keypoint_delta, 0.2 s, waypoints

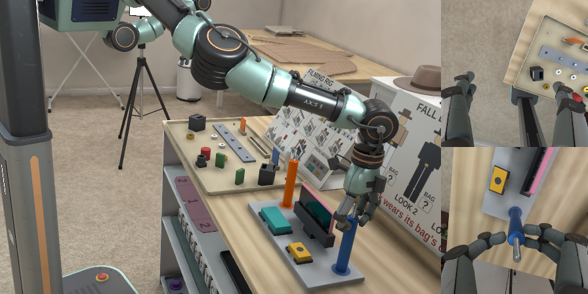R 314 513 788, 0 100 0, 74 0 68, 24, tips 0 -21 130, 12 20 131, -12 20 131. L -63 426 1668, 0 100 0, 60 0 -80, 126, tips 0 75 145, 12 -74 147, -12 -74 147. Base. Camera 643, 3 41 91, 100 -8 0

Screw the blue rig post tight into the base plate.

R500501500514500500487500501t500504500i500496500m500495500 L500500500 B500500500
